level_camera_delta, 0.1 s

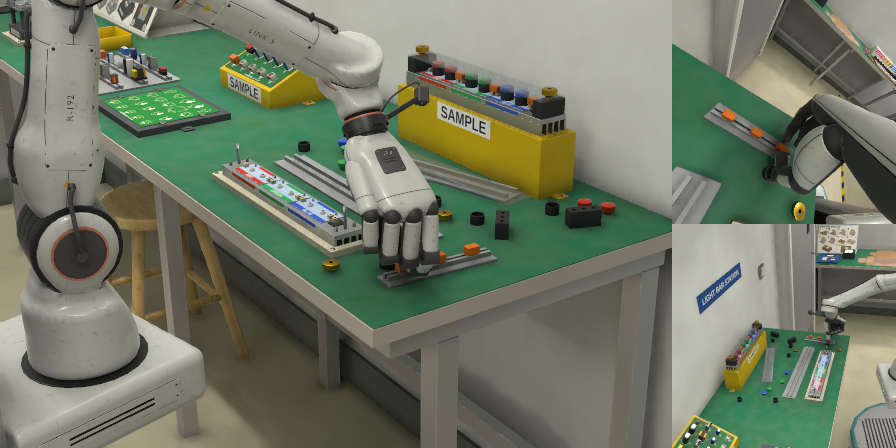R 75 668 1395, -4 99 9, 45 10 -89, 10, tips 24 44 155, 25 89 157, 9 62 105, -14 57 94, -31 56 84. Base. Camera 688, -1 39 92, 100 3 0

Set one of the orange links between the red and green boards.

R500505500500500500495t500506500i500495500m500500500r500500500l500500500 B500500500
